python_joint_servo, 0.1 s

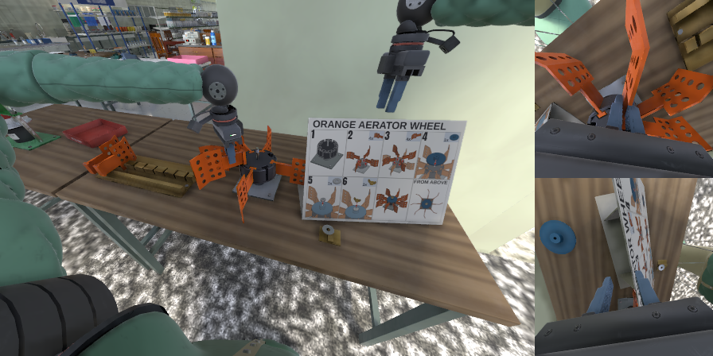R joints 125 38 -109 102 -57 94 -46, 709 -146 298, -14 -4 -99, -96 -25 15, 40. L joints 121 63 -111 133 105 -86 -158, 551 265 149, -1 0 -100, 70 71 0, 7. Torso joints 508. Base. Camera 142 25 474, 72 21 -66, 28 -96 0
right.servo_j([2.190, 0.668, -1.907, 1.782, -0.995, 1.647, -0.795])
right.gripper.move(0.040)
left.servo_j([2.113, 1.099, -1.941, 2.322, 1.824, -1.497, -2.751])
left.gripper.move(0.007)
torso.move(0.508)
base.move(0.000, 0.000, 0.000)

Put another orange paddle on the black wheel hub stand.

left.servo_j([2.103, 1.098, -1.943, 2.324, 1.814, -1.491, -2.749])
left.gripper.move(0.000)
